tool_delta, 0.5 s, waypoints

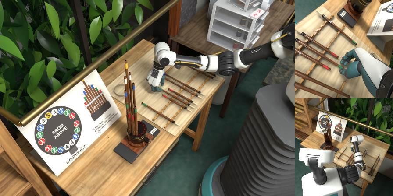R 70 1085 1004, 24 92 31, -56 39 -73, 13, tips 14 33 125, 23 61 125, 6 61 125, -10 41 66, -22 39 59. Base. Camera 1136, 0 76 65, 100 0 0

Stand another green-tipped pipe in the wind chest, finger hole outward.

R499505522501500500500t500500500i500499500m500500500r500500500l500500500 B500500500
